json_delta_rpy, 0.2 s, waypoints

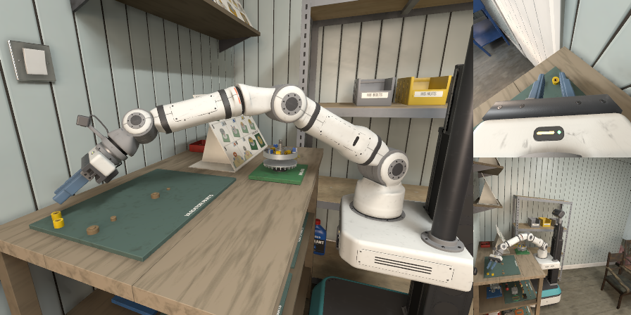R 748 564 907, 48 65 -59, 80 -60 0, 30. Base. Camera 200 888 1117, 37 -89 -26, -93 -38 -2

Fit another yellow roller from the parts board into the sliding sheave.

{"arm": {"position": {"x": 9.4, "y": 10.7, "z": -17.5}, "rotation": {"roll": 0.7, "pitch": 0.0, "yaw": -0.5}}}
